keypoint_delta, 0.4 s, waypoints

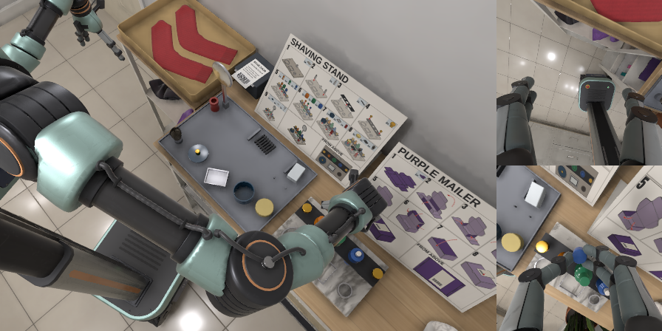R 241 865 270, 8 97 24, 99 -5 -13, 11, tips 0 -16 145, 12 13 146, -12 11 147. L -477 843 804, 0 100 0, 88 0 -47, 126, tips 0 75 145, 12 -74 147, -12 -74 147. Base. Camera 1032, 0 91 41, 100 0 0

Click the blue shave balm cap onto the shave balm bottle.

R537512404521500498501501495t500517493i500486495m500485494 L500500500499500500499500500 B500499500
